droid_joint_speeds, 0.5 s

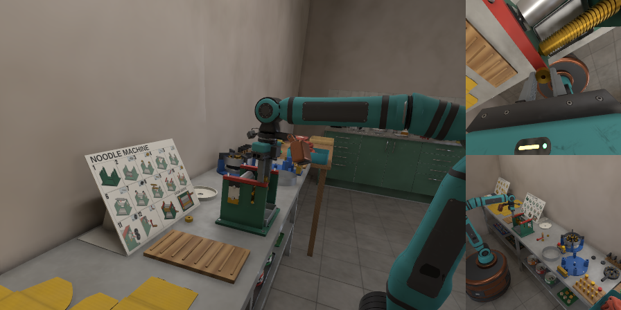R joints 11 -16 111 0 86 -169, 478 -83 199, -1 0 -100, -38 -92 1, 27. Base. Camera 333 781 455, 28 -94 -21, -95 -30 8

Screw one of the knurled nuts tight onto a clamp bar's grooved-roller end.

[0.01, 0.00, 0.00, 0.02, 0.00, 1.84, 1.00, 0.000, 0.000, 0.000]
